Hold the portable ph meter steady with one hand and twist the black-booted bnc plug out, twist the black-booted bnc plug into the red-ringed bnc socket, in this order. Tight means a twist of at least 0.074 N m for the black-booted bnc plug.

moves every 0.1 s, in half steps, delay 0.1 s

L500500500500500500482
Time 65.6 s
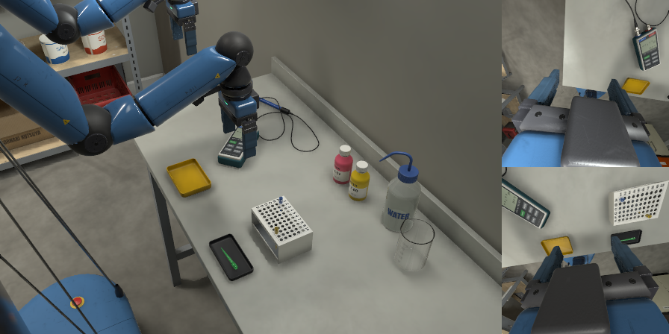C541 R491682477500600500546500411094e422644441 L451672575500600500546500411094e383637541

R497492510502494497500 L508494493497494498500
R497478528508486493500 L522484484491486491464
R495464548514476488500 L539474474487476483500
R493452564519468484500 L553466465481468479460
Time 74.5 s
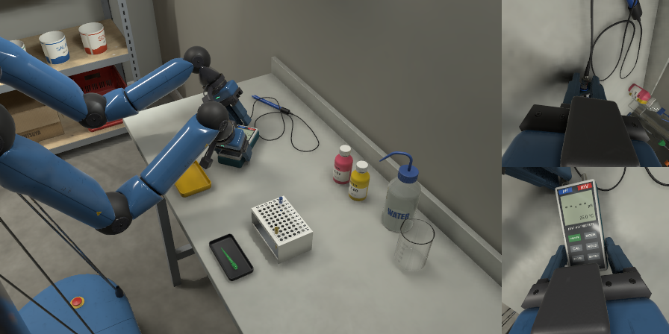C541 R485726521517587547594500465074e418708448 L492725552554582481577443471022e388699537

hold
L500500500500500500478
hold
hold
hold
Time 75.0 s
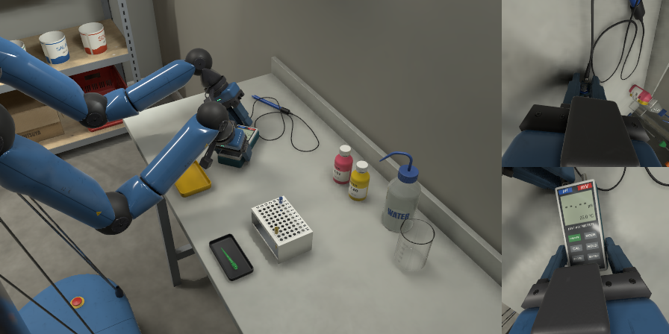C541 R485726521517587547594500465074e418708448 L493726551554582480577443471022e389698537

hold
hold
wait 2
L500502500507500518500
L499502502512500534500
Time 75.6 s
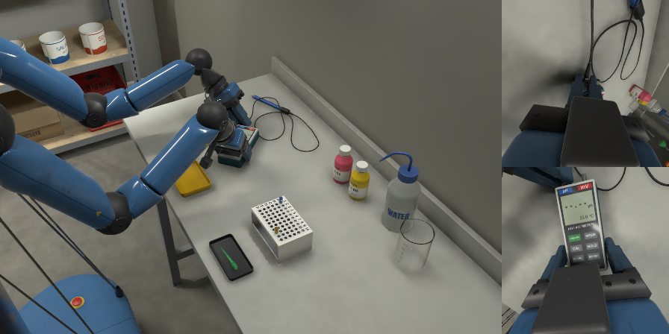C541 R485726521517587547594500465074e418708448 L493726551554582480577443471013e389698537

L497502500515500541500
L497502500516500542500
L499502502515500541500
L499502502514500538500
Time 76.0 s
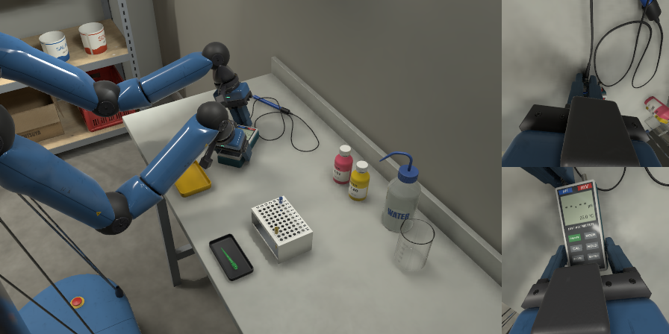C541 R485726521517587547594500465074e418708448 L493726551528595490589470467013e401687536

L499502502514500535500
L500502500512500531500
L499500502509500521515
L497500500503500510506
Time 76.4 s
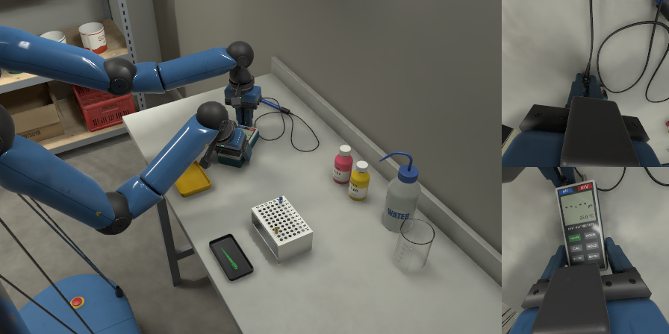C541 R485726521517587547594500465073e418708448 L492726552501600500594499465013e414668534

hold
L500500500
L503498500498500493500
L503498500493500480500
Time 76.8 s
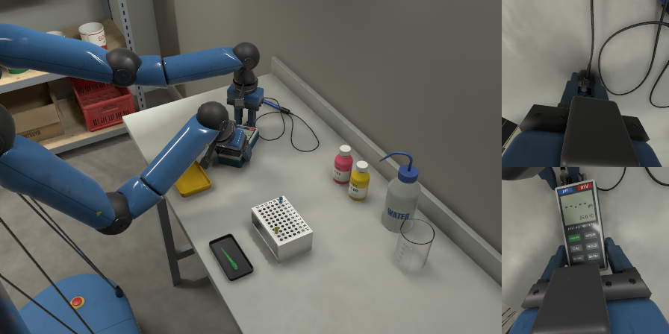C541 R485726521517587547594500465073e418708448 L492726552496600501594504465028e416664534

L500500500488500472500
L498500499488500469500
L501500498486500462500
L501502498481500449500
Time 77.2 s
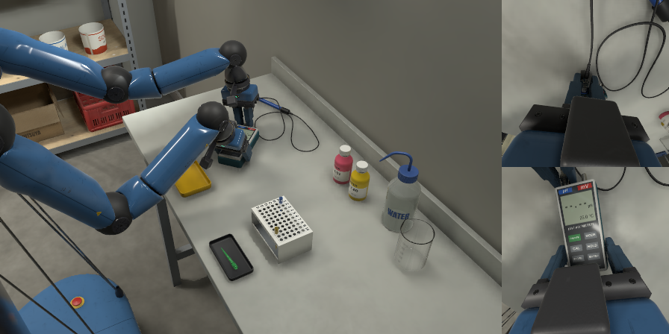C541 R485726521517587547594500465073e418708448 L493726552515599495593484465019e407679535

L501498498479500447500
L500496500481500454481
L500498500488500469500
L500500500495500486500
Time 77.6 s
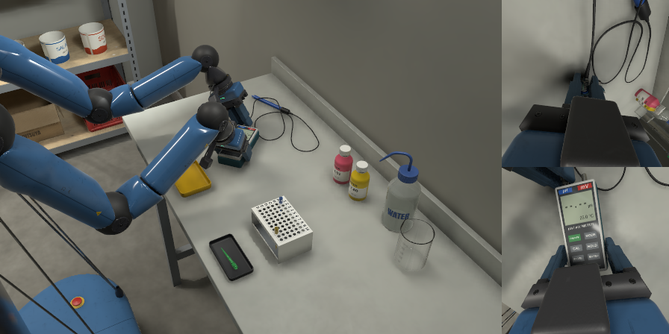C541 R485726521517587547594500465073e418708448 L493726551549586482580448470019e391696537

hold
hold
hold
hold
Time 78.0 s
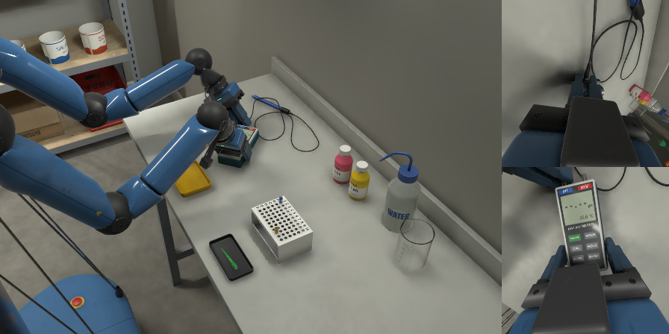C541 R485726521517587547594500465073e418708448 L493726551554582480577443471013e389698537

L498502499505500511500
L498502499512500528500
L500502500514500538500
L500502500515500541500
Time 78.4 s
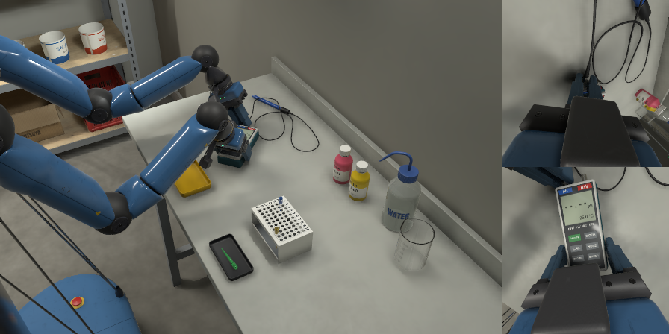C541 R485726521517587547594500465073e418708448 L493726551542590485584456468013e393695537

L497502500515500541500
L497502500516498539500
L499502502514498538500
L500502500511500533500
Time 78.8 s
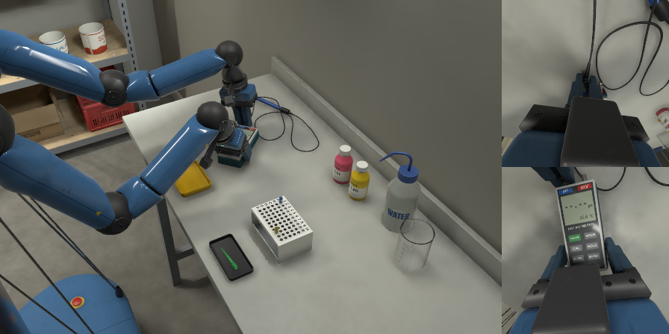C541 R485726521517587547594500465073e418708448 L492726551512599496593487465013e407680535

L500502500509500524515
L497500500507500515506
hold
L500500500
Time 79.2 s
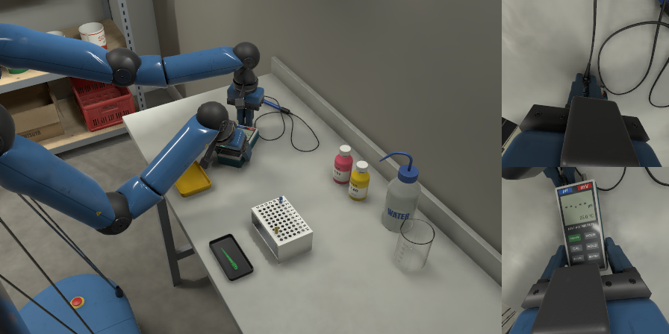C541 R485726521517587547594500466073e418708448 L492726552496600502594505465013e416664534

hold
hold
L501500498498500496500
L501500498493500485500
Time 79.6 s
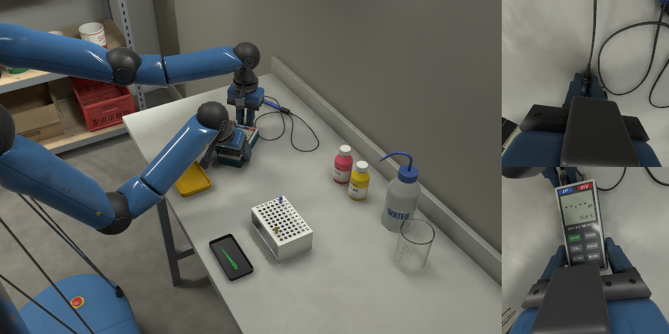C541 R485726521517587547594500465073e418708448 L492726552496600502594504465019e416663534

L500500500491500476500
L499500502488500469500
L500500500486500465500
L501500498483500455500
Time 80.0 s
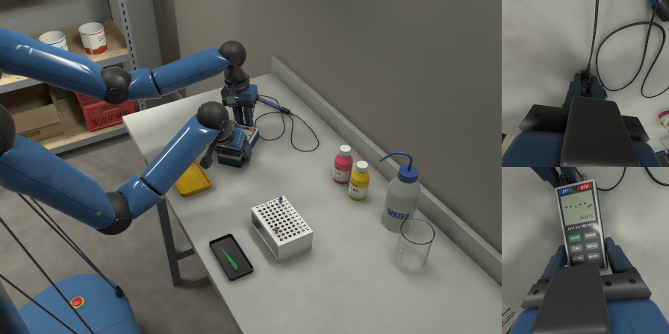C541 R485726521517587547594500465073e418708448 L493726551519598493592480466019e405682536

L501498498480500446500
L500498500481500451500
L500498500486500462481
L500498500493500480500
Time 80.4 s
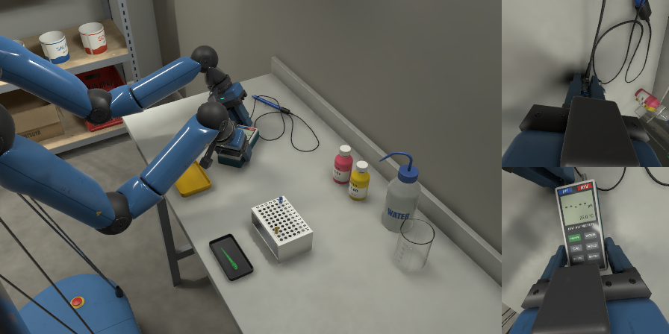C541 R485726521517587547594500465073e418708448 L493726552549586482580448470019e393695537

hold
hold
L500500500500500500500
hold
L500502500501500506500
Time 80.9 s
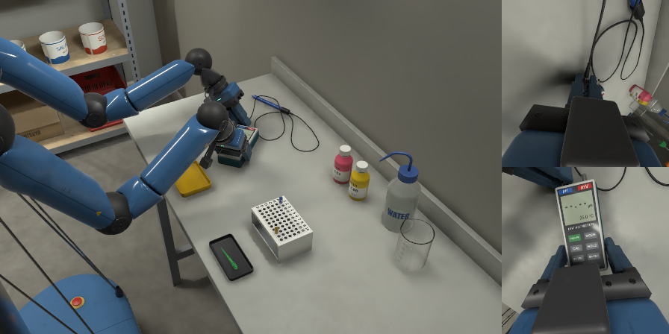C541 R485726521517587547594500466073e418708448 L493726551554582481577443471013e389698537

L500502500507500520500
L500504500514500535500
L500504500515500541500
L499504502515500541500
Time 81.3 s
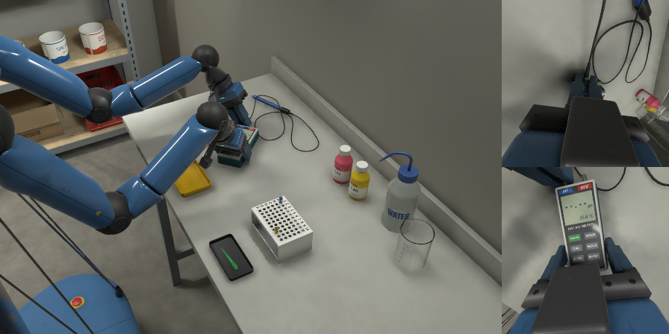C541 R485726521517587547594500465073e418708448 L493726551541590485584456468013e395693537

L499504502516500539500
L497502500514500538500
L498500499514500532500
L498500499509500521500
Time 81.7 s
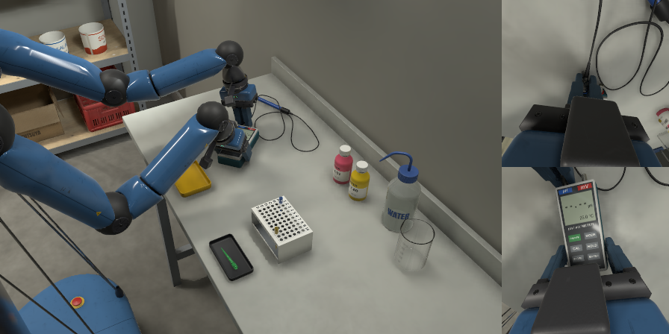C541 R485726521517587547594500465073e418708448 L493726552512599495593487465013e408678535

L500498500502500504500
L499498502496500492500
L501498506
L502498507
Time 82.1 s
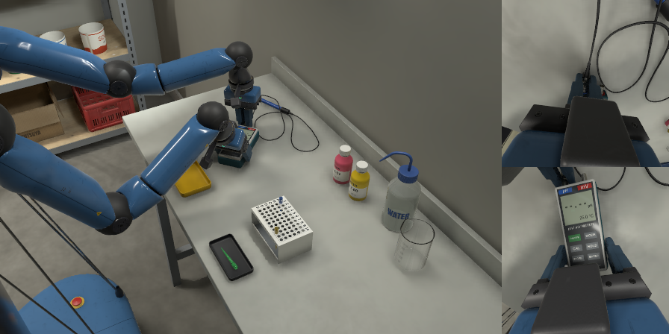C541 R485726521517587547594500466073e418708448 L492726552506600498593494465013e411674535

L502498504
hold
L500498500
hold
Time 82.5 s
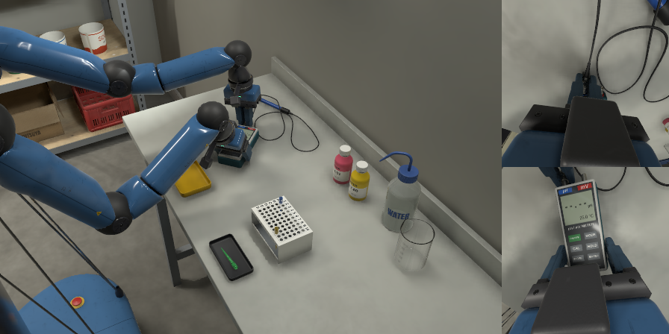C541 R485726521517587547594500466073e418708448 L493726553506600498593493465013e411673535

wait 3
L498496499
hold
hold
L502500507498500496500
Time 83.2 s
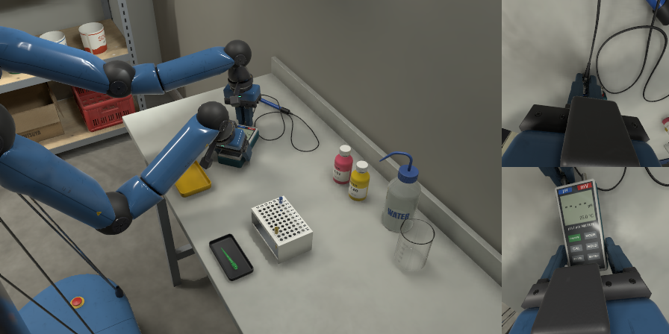C541 R485726521517587547594500466073e418708448 L493726553507600498593493465013e411673535

L507500515498500493500
L513498509
L522498501
L531498491
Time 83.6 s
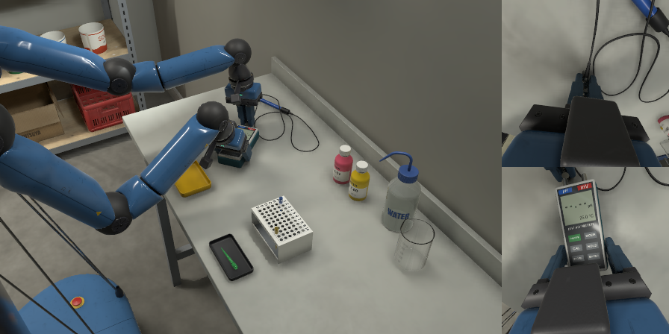C541 R485726521517587547594500465073e418708448 L495726554509599496593490465013e411672537

L534500488
L524498488
L513498489
L505498494
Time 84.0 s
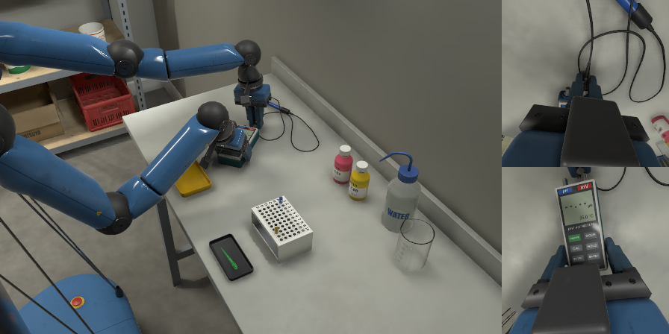C541 R485726521517587547594500465073e418708448 L501726552509600497593490465013e418659536

L501498496
hold
hold
hold
L498498496
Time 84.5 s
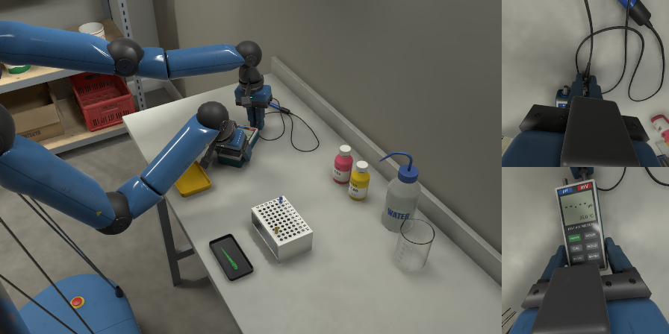C541 R485726521517587547594500465073e418708448 L501726551510599497593490465013e418658536

L496498492
L494498491
L495498489
L495500486
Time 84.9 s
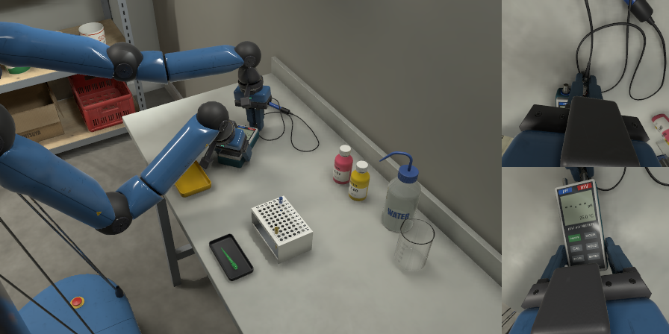C541 R485726521517587547594500466073e418708448 L501726550510599497593490465013e417662535

R500502500500500500490 L495498489
R500500500498500499490
R500502500498502499490
R502502501500502500490 L500498497
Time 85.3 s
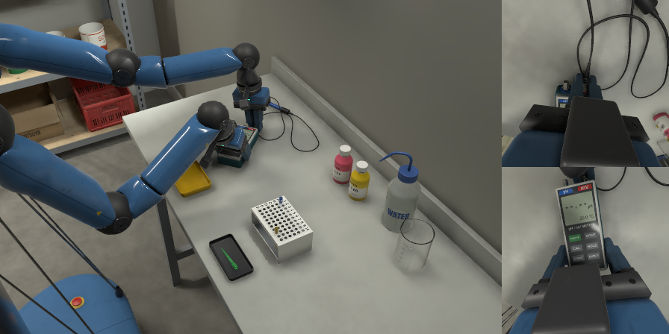C541 R485725520516587547594501466070e418708448 L500726548510599497593490465013e416664534

R500502500500500500490
hold
hold
hold
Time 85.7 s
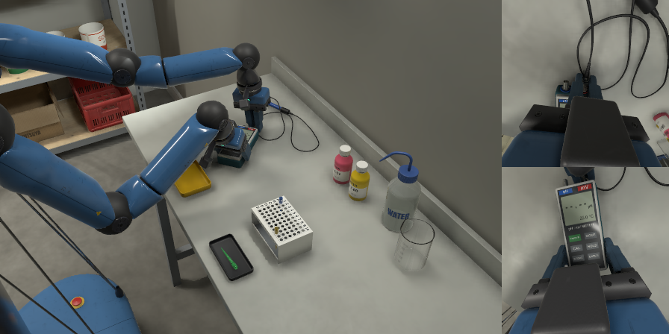C541 R485725520517587547594500466070e418708448 L500726548510599497593490465013e416664534

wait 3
L501500498494500488500
L501500498489500475500
R499502502 L500500500486500465500
L500500500486500462500
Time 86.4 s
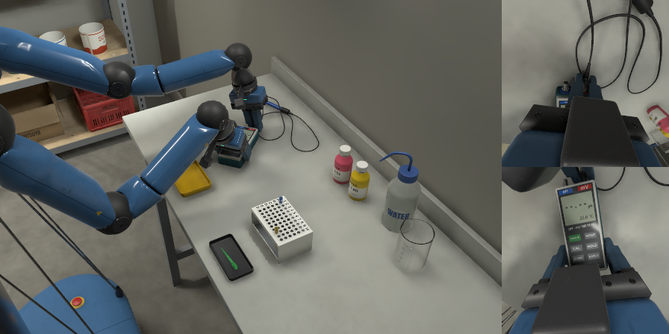C541 R485725520517587546594500465070e418708448 L500726548522597492591476466013e411673534

L500498500486500462500
L502498501486500465500
L502498501490502473514
L502498501497500488506
